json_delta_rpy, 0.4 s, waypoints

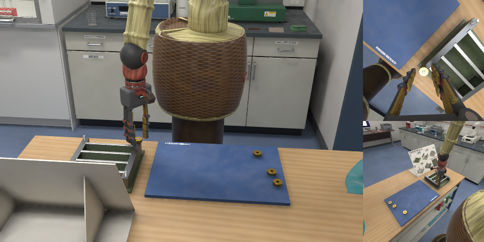R -72 -504 79, 0 0 -100, -52 -86 0, 46. Base. Camera 407 -1542 749, -27 84 -48, 95 30 0

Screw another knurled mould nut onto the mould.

{"arm": {"position": {"x": -0.1, "y": -0.4, "z": 3.7}, "rotation": {"roll": 0.0, "pitch": 0.0, "yaw": 52.4}}, "base": {"forward": 0.0, "left": -0.1, "turn_left": 0.0}}
